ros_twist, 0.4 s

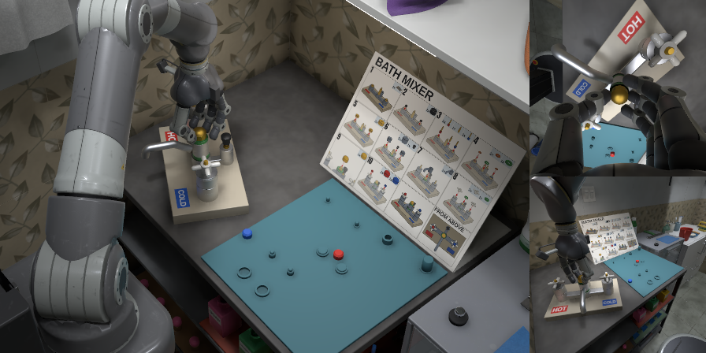R 567 399 138, -1 0 -100, 99 17 -1, 26, tips 0 -23 174, 30 17 176, 0 26 178, -30 18 176. Base. Camera -219 -719 1343, 47 53 -71, 75 -66 0

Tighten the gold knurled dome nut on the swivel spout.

twist: {linear: {x: 0.003, y: 0.006, z: 0.000}, angular: {x: -0.01, y: -0.01, z: -2.14}}
gripper: {position: 0.011}
thumb: {thumb_x: 0.000, thumb_y: 0.000, thumb_z: 0.000}
index: {index_x: 0.000, index_y: 0.000, index_z: 0.000}
middle: {middle_x: 0.000, middle_y: 0.000, middle_z: 0.000}
ring: {ring_x: 0.000, ring_y: -0.002, ring_z: 0.000}
cmd_vel: {linear: {x: 0.000, y: 0.000}, angular: {z: 0.000}}
